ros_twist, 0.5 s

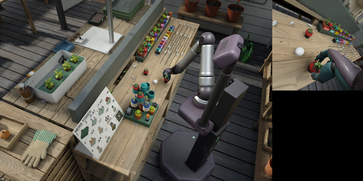R 491 -108 62, 0 0 -100, 97 -26 0, 40, tips 15 18 124, 24 73 126, 6 73 125, -10 40 61, -21 40 55. Base. Camera -344 1018 1461, 48 -44 -75, -65 -76 3

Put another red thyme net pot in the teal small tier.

twist: {linear: {x: -0.058, y: 0.128, z: 0.148}, angular: {x: 0.00, y: 0.00, z: -0.19}}
gripper: {position: 0.025}
thumb: {thumb_x: 0.000, thumb_y: 0.000, thumb_z: 0.000}
index: {index_x: 0.000, index_y: 0.000, index_z: 0.000}
middle: {middle_x: 0.000, middle_y: 0.000, middle_z: 0.000}
ring: {ring_x: 0.000, ring_y: 0.001, ring_z: -0.006}
little: {little_x: -0.002, little_y: 0.001, little_z: -0.005}
cmd_vel: {linear: {x: 0.000, y: 0.000}, angular: {z: 0.000}}
